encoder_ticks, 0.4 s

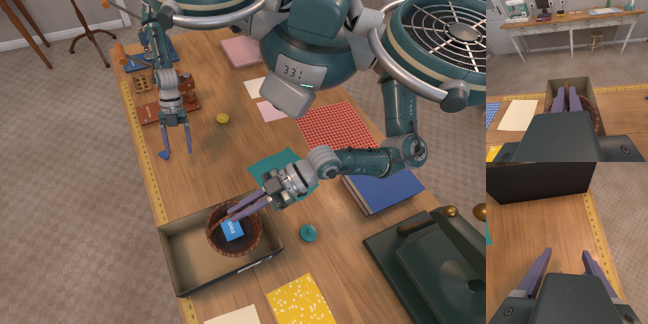R joints -27 95 -14 120 59 -22 19, 307 -296 117, 47 26 -85, 48 -88 0, 58. L joints 59 29 -63 98 46 -45 20, 486 -24 278, 62 -62 -48, -71 -71 0, 7. Torso joints 688. Camera 661 39 851, -47 -15 -87, -37 93 4
1744,3131,1889,3417,2714,1803,2265,58,2722,2374,1335,3165,2572,1536,2281,7,688

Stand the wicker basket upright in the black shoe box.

1743,3130,1890,3416,2715,1802,2263,58,2612,2349,1303,3067,2496,1674,2242,0,688
